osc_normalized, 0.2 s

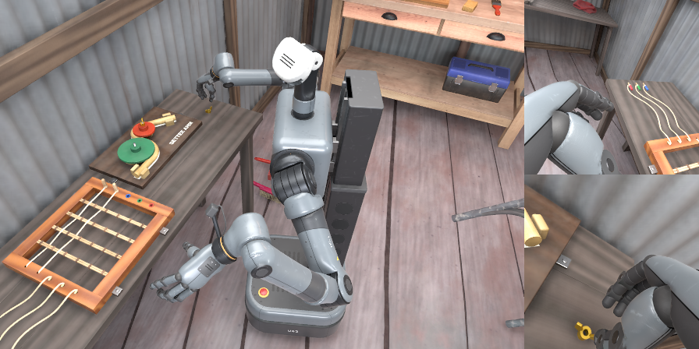R 455 -472 83, -1 1 -100, 86 -52 -1, 26, tips 17 25 123, 25 68 125, 6 68 125, -13 40 67. L 334 480 276, 70 -35 -63, -35 -93 13, 96, tips 17 13 122, 29 -106 123, 6 -107 125, -18 -107 121. Base. Camera 90 928 1077, 6 -69 -72, -100 -9 1

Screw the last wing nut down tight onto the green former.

[-0.002, -0.001, -0.071, 0.000, 0.000, 0.000, 0.45, 0.000, 0.000, 0.000, 0.000, 0.000, 0.000, 0.000, 0.000, 0.000, 0.000, 0.000, 0.000, 0.000, 0.000, 0.000, 0.000, 0.000, 0.000, -1.00, 0.000, 0.000, 0.000, 0.000, 0.000, 0.000, 0.000, 0.000, 0.000, 0.000, 0.000, 0.000, 0.001, 0.000, 0.001]
